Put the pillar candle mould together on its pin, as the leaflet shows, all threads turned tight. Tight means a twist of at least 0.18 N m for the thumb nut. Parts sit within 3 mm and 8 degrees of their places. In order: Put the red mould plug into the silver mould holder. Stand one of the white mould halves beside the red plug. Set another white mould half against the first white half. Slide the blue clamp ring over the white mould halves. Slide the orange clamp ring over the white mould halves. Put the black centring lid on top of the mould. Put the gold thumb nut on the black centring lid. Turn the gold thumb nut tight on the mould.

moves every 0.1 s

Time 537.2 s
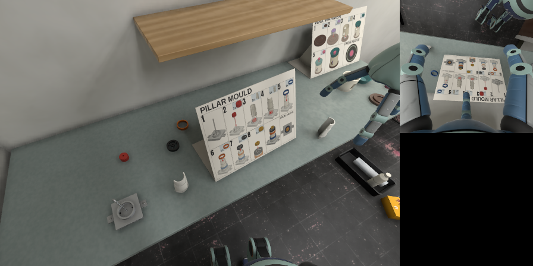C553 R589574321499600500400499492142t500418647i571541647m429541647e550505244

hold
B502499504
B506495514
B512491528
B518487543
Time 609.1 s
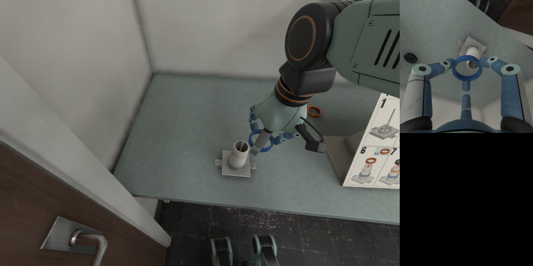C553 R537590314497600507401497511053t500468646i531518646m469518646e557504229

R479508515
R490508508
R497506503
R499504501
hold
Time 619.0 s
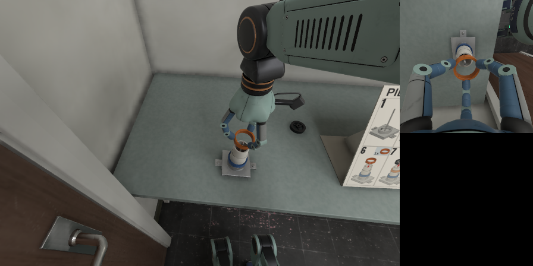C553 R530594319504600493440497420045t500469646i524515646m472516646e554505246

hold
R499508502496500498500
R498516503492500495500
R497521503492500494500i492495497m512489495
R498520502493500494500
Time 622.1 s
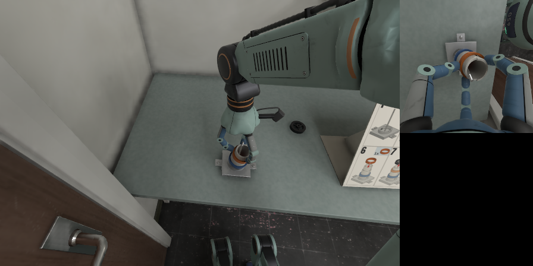C553 R529611320513597481440492420043t500478644i540522646m481509643e549509261

Ri497498500m502500500
R500500499t500501500i499499500m501500500
R500499499t500499500i501501500m499501500
R501497499t500497500i503502500m497502500
R501490499t500495500i505503500m496503500
R501483500t500479501i510506500m482512502
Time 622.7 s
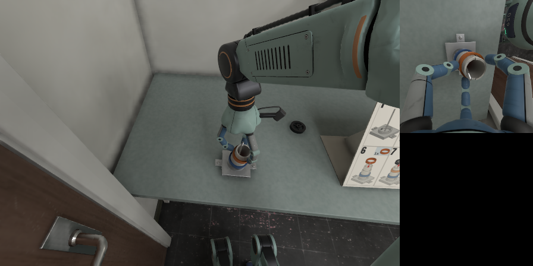C553 R530609319513597481440492420049t500475644i542524646m478511643e549509259

R505478503500502500500t500481502i506504500
R511478507501505499500i500501500m487509502
R524486514504516497500t500495501i495497500
R535495521507529496500i492496501
R541504525509539496500i493496501m499501501
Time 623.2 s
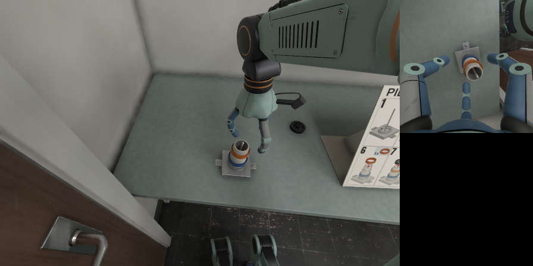C553 R539601326511598484422499437076t500455646i544525646m462522646e551508258

R542511524510544496500
R543515524510547496500i498499500
R542516524510547497500
R542518524509548497500
R541519524509548498500
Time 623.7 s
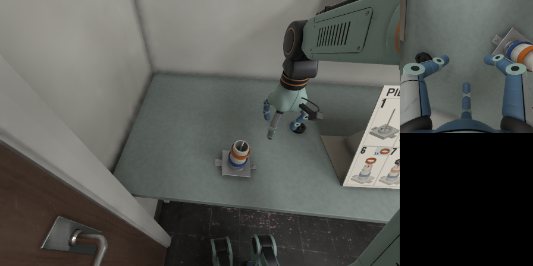C553 R562608339507599492402508520074t500455646i539523647m461523647e553511265

R540520524509548499500
R542521524509548500500
R541520524508545501500
R539518523507539502500
R533514519505525501500
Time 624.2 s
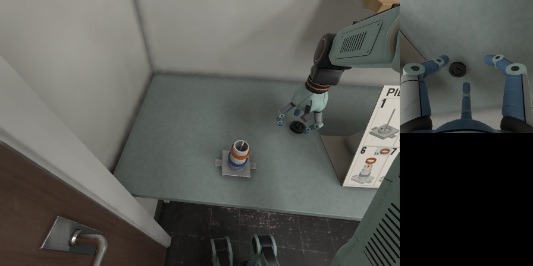C553 R583618352503600502450500587074t500455646i539523647m461523647e560517277

R526510514502513500500
R514504508501504500500
R505501504
R501500501
hold
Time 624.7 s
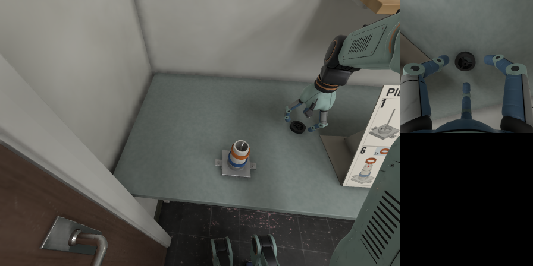C553 R591621357502600503460498592074t500455646i539523647m461523647e563520281

hold
hold
R502507502499500501500t500505500i496497500m504497500
R505515504498500502500
R506520504498500501500t500505500i496497500m505497500
R505521503498500501500t500505500i495497500m505497500
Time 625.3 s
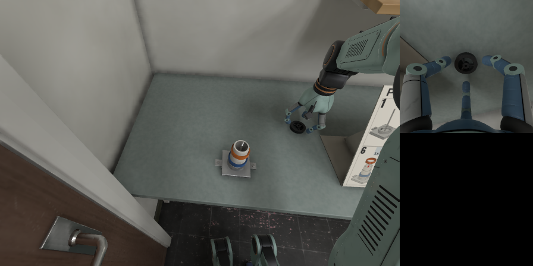C553 R592626358501600501460499592065t500460646i536520647m465520647e565523285

R502518501t500505500i495497500m505497500
R501512501t500505500i495497500m505497500
R500506500t500505500i495497500m505497500
R500502500t500505500i495497500m505497500
Rt500505500m505497500
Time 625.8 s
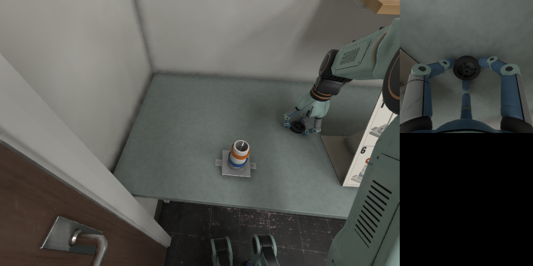C553 R593632358500600500460500592051t500467647i530517647m471516647e567525288

R500500499t500502500i496498499m504498499
R497495498t500506498i491495497m509495496
R493488496t500510496i486492494m514492494
R483479489t500511496i485492494m515492494
R472474482i486492495
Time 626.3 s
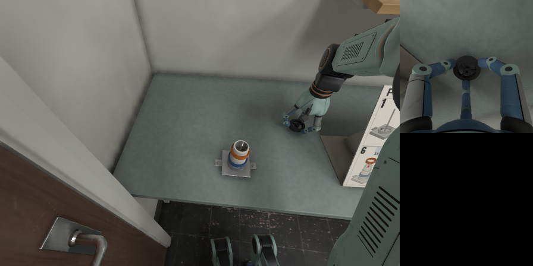C553 R587625355500600500460500592048t500468646i529516646m472515646e564521284

R464472478
R461471476
R460470476
R459470475
R458471474
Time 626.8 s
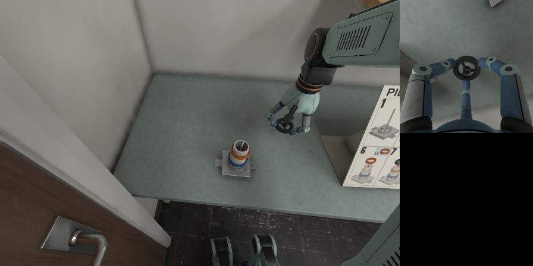C553 R566610341501600501460500592048t500468646i529516646m472515646e555511266

R457472474
R456474474
R456475473
R455477472
R455480473
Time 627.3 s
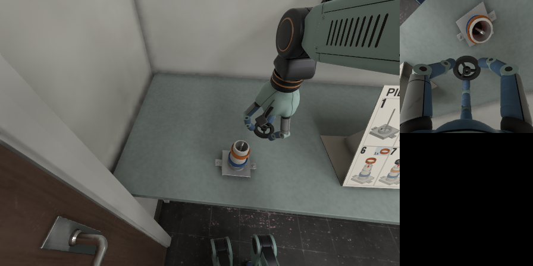C553 R543596327501600501460500592048t500468646i529516646m472515646e553506247

R459486476
R466493480
R478500487
R488505493
R494506497
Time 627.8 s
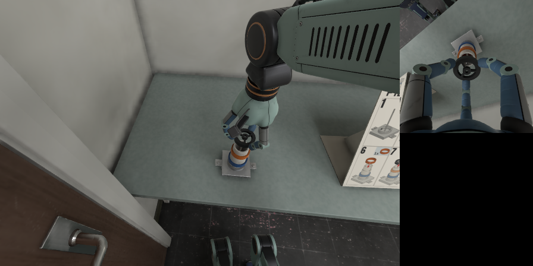C553 R530595319501600500460500592048t500468646i529516646m472515646e556505241

hold
R500501500500501501500
hold
hold
R501506501
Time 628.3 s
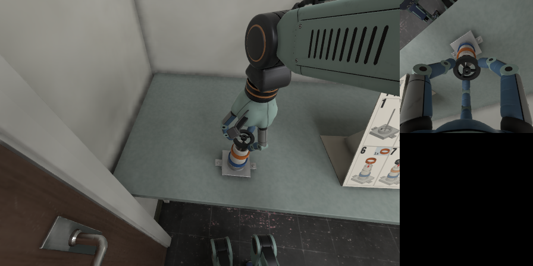C553 R530596319500600500461500592048t500468646i529516646m472515646e556505241

R502511502499500500500
R501512502
R500510501
R500510500
R500511500
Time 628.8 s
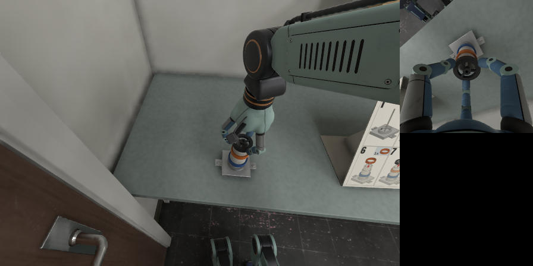C553 R530602319500600499461501592048t500468646i529516646m472515646e555505244

R500511500
R500510500
R500508500
R500506499
hold
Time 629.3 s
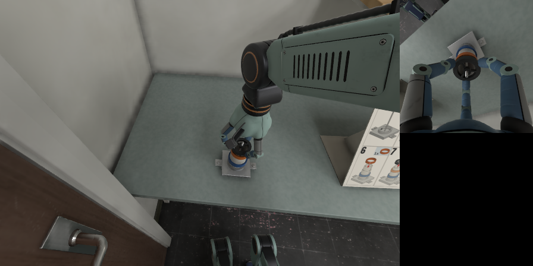C553 R530606319500600499461501592048t500469646i529516646m472515646e554505246

hold
hold
R500501500499500500500t500505498i493496498m507496498
Rt500501500i499500500m501500500
R500500500t500498500i502501500m498501500
R500497500t500496500i504502500m497502500
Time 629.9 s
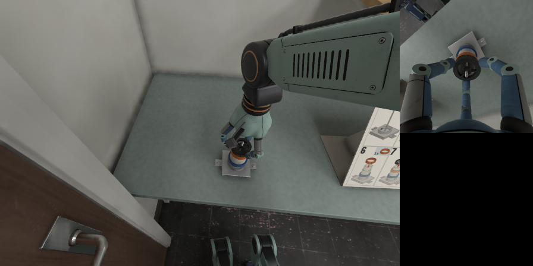C553 R530606319500600498461501592052t500467646i530518646m471516647e554505246

R498492499t500490500i509505500m491505500
R496485497t500490500m491505500
R490475494501500500500t500493500i504503500m494504500
R483469490
R476469485
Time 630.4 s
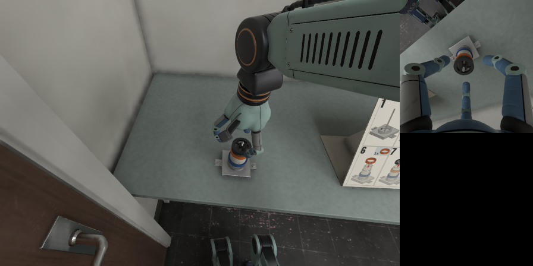C553 R525594316500600500461500592070t500457646i537522646m463521647e556505241

R472471483500500500500
R474479484
R480488488500500501500
R488495493
hold
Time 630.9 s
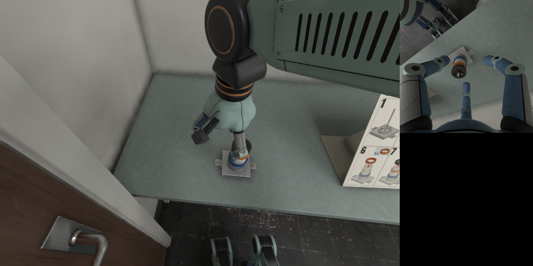C553 R515586309500600500461500592070t500457646i537522646m462522647e560505238

R499500500
hold
R500500500
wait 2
B500499500
B500498500
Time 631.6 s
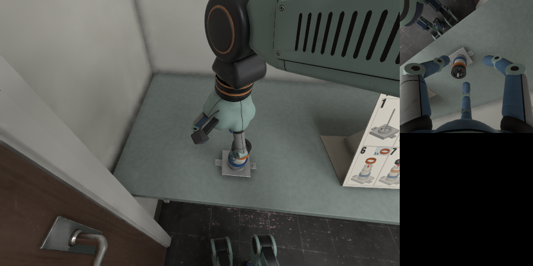C553 R515586309500600500461500592070t500457646i537522646m462522647e560505238

B499496500
B499494500
B499492500
B499491500
B499490500
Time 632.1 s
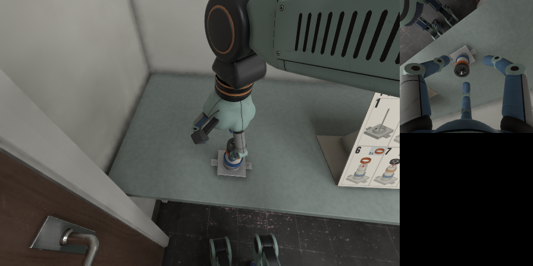C553 R515586309500600500461500592070t500457646i537522646m462522647e560505238

B499488500
B499487500
B498485500
B498483500
B498481500
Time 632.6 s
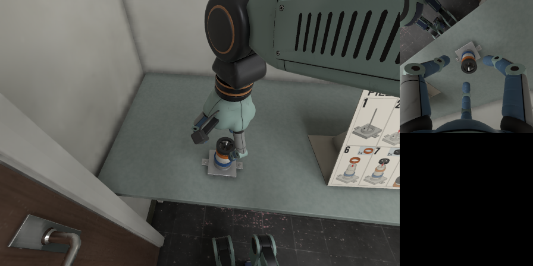C553 R515586309500600500461500592070t500457646i537522646m462522647e559505238

B498481500
B497480500
B497478500
B497476500
B497474500
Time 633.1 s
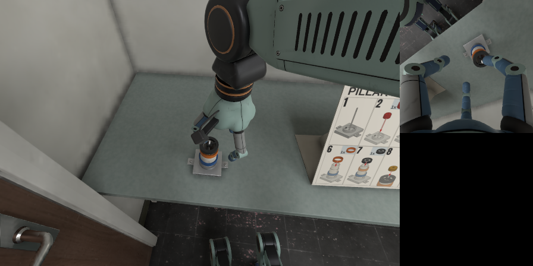C553 R515586309500600500461500592070t500457646i537522646m462522647e559505238

B497474500
B497473500
B497471500
B496469500
B496469500
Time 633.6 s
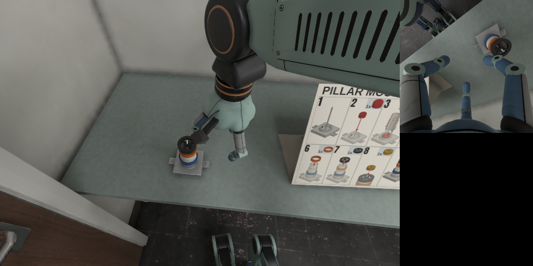C553 R515586309500600500461500592070t500457646i537522646m462522647e558505238

B496468500
B496467500
B496466500
B496465500
B496464500
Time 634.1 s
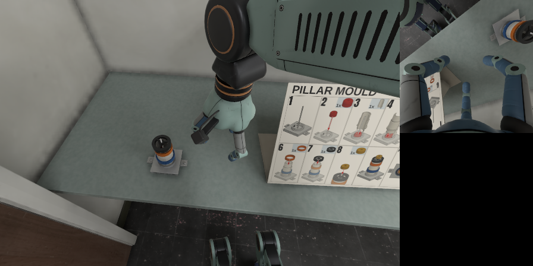C553 R515586309500600500461500592070t500457646i537522646m462522647e558505238

B496463500
B496462500
B495461500
B495462500
B495461500
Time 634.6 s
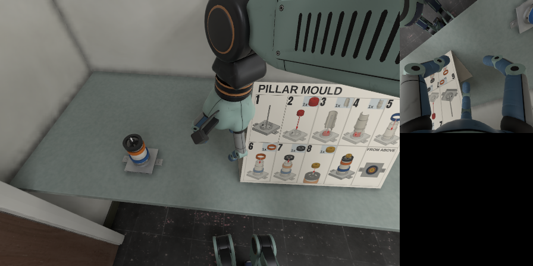C553 R515586309500600500461500592070t500457646i537522646m462522647e558505238

B496460500
B496460500
B495459500
B495459500
B495459500
